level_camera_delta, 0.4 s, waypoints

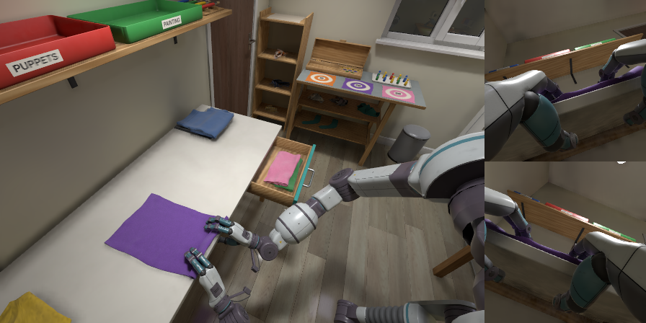R -97 868 494, -96 19 18, -18 -98 10, 61, tips 21 17 153, 30 98 155, 5 99 155. L -148 867 380, -68 19 71, 20 98 -8, 60, tips 22 -17 153, 30 -98 155, 6 -98 155. Base. Camera 1649, 3 68 73, 100 -4 0

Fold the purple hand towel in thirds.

R536500484500500500497t500503500i500498500m500499500 L535500483500500500499t500498500i500501500m500502500 B500500500
